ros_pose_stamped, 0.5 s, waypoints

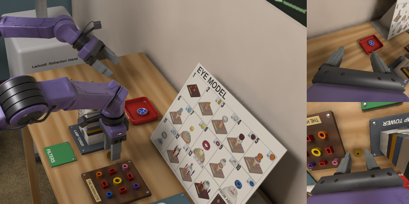R 587 -130 29, 0 0 -100, -5 100 0, 42. L 701 181 121, 65 -49 -58, -60 -80 0, 80. Camera 229 -1090 998, 36 71 -60, 91 -41 6
right_pose: {position: {x: 0.5868, y: -0.1298, z: 0.0286}, orientation: {x: 0.026, y: -1.000, z: -0.001, w: 0.001}}
right_gripper: {position: 0.0420}
left_pose: {position: {x: 0.7007, y: 0.1810, z: 0.1209}, orientation: {x: 0.843, y: -0.279, z: 0.435, w: 0.147}}
left_gripper: {position: 0.0804}

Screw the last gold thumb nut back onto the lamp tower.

right_pose: {position: {x: 0.5868, y: -0.1297, z: 0.0148}, orientation: {x: 0.026, y: -1.000, z: 0.001, w: 0.000}}
right_gripper: {position: 0.0140}
left_pose: {position: {x: 0.7012, y: 0.1811, z: 0.1207}, orientation: {x: 0.843, y: -0.280, z: 0.435, w: 0.147}}
